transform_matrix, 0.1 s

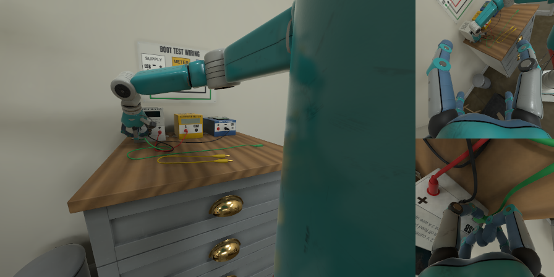R 660 -397 35, 42 -33 -84, 61 79 0, 11, tips 0 -12 111, 8 0 74, 0 13 111, -4 0 74. L 383 128 428, 26 -79 -55, -87 -45 23, 126, tips 0 73 123, 73 0 123, 0 -73 123, -73 0 123. Base. Head -58 13. Camera 126 -79 156, 52 -83 -23, -85 -53 0
right matrix: -0.668 0.613 0.422 0.660 0.516 0.790 -0.331 -0.397 -0.536 -0.003 -0.844 0.035; gripper: 0.011; thumb: 0.000 -0.012 0.111; index: 0.008 0.000 0.074; middle: 0.000 0.013 0.111; ring: -0.004 0.000 0.074
left matrix: 0.426 -0.866 0.264 0.383 -0.415 -0.446 -0.793 0.128 0.804 0.229 -0.549 0.428; gripper: 0.126; thumb: 0.000 0.073 0.123; index: 0.073 0.000 0.123; middle: 0.000 -0.073 0.123; ring: -0.073 0.000 0.123
base: 0.000 0.000 0.000
head: -1.011 0.230

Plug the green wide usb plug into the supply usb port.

right matrix: -0.666 0.615 0.423 0.665 0.517 0.789 -0.333 -0.403 -0.538 -0.003 -0.843 0.036; gripper: 0.000; thumb: 0.000 0.005 0.097; index: 0.075 0.000 0.121; middle: 0.000 -0.013 0.088; ring: -0.075 0.000 0.122
left matrix: 0.426 -0.866 0.263 0.384 -0.415 -0.446 -0.793 0.127 0.804 0.229 -0.549 0.428
head: -1.010 0.230
